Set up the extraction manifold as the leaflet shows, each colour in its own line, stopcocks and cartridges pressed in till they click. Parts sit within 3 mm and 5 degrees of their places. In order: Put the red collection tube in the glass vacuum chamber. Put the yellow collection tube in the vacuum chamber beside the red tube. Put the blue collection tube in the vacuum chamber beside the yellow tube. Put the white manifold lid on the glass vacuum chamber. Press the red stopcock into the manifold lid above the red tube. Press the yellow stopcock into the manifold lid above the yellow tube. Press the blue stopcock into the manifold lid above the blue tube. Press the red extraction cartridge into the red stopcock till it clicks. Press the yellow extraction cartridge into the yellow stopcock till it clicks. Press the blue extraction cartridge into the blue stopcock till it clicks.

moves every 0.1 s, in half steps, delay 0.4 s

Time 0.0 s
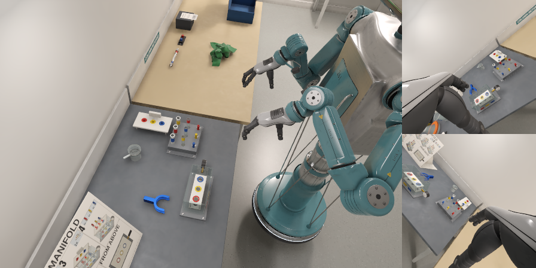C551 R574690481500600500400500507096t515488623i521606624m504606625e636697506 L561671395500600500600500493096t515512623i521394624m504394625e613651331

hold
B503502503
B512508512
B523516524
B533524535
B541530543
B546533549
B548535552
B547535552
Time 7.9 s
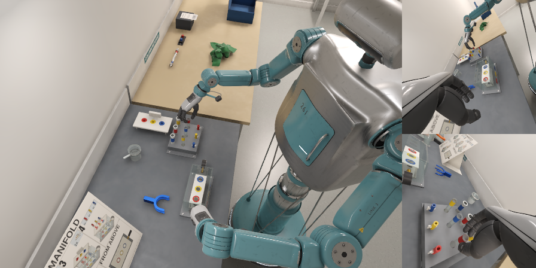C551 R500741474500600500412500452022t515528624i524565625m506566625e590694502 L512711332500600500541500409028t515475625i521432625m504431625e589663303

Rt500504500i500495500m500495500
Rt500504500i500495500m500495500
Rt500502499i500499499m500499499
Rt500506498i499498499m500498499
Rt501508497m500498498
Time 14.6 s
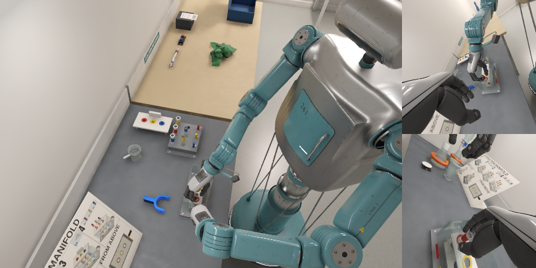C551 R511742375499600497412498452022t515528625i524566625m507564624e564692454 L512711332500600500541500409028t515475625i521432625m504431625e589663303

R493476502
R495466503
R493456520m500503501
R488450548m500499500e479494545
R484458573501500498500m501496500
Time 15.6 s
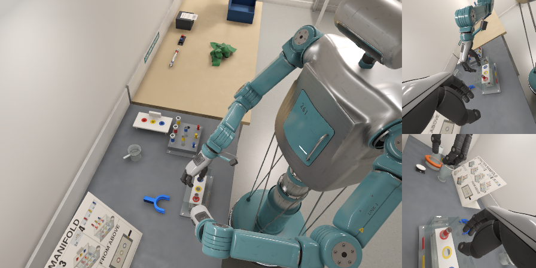C551 R507729387500600497412499452024t515528625i524566625m506569626e561690463 L512711332500600500541500409028t515475625i521432625m504431625e589663303

R476498604
R476498604
R477498602501500498500
R479498604e510462577
R481506595503500500500
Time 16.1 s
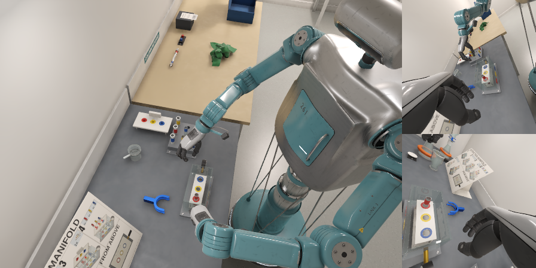C551 R502728415500600499412499452023t515528625i524566625m506566625e562689486 L512711332500600500541500409028t515475625i521432625m504431625e589663303

R481518579
R488538553
R495554524
R499554504
R501544498
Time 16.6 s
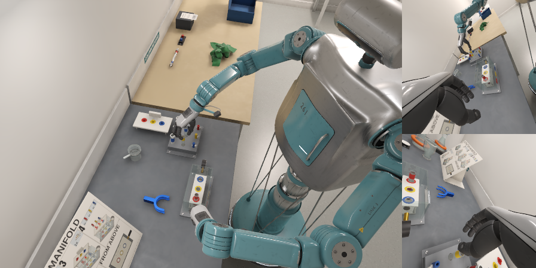C551 R496729442500600500412500452023t515528625i524566625m506566625e565681507 L512711332500600500541500409028t515475625i521432625m504431625e589663303

R500530500t500505500i500495500m500495500
R500518500
R500508500t500505500i500494500
Rt500505500i500494500m500495500
Rt500505500i500494500m500495500
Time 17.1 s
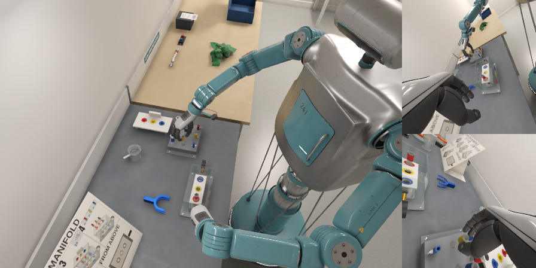C551 R495741447500600500412500452022t515529625i524565626m506565625e568682508 L512711332500600500541500409028t515475625i521432625m504431625e589663303

Rt500505500i500494500
Rt500500499i499499500m500495500
Rt500505498i499497498m500499499
Rt501509497i498495498m500498498
Rt501509498i499496499
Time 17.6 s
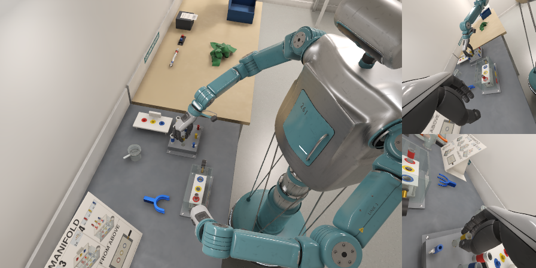C551 R495742447500600500412500452009t515534625i525558626m506558625e568682507 L512711332500600500541500409028t515475625i521432625m504431625e589663303

hold
R500490500
R500474500i499495498
R500448500
R500422500
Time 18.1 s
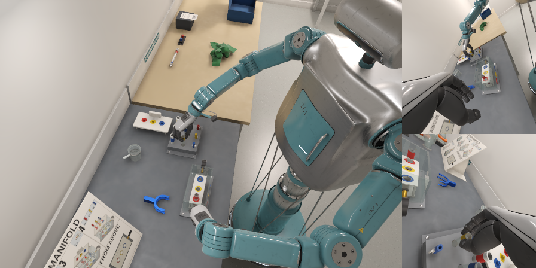C551 R495742447500600500412500452008t515535624i524558626m506558625e568682507 L512711332500600500541500409028t515475625i521432625m504431625e589663303

R501404493
R504400483
R511418460
R521452428
R526480406
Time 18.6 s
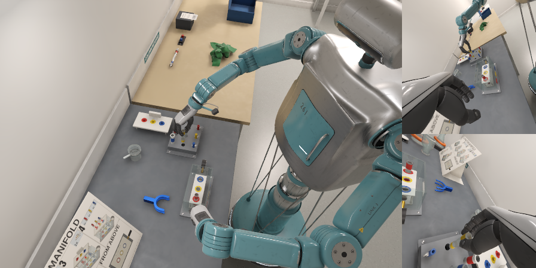C551 R495729447500600500412500452008t515535625i524557626m506558625e567679510 L512711332500600500541500409028t515475625i521432625m504431625e589663303

R530494399499500502500
R530498399
R530500399
R528500397497498500500
R530500396e486516419
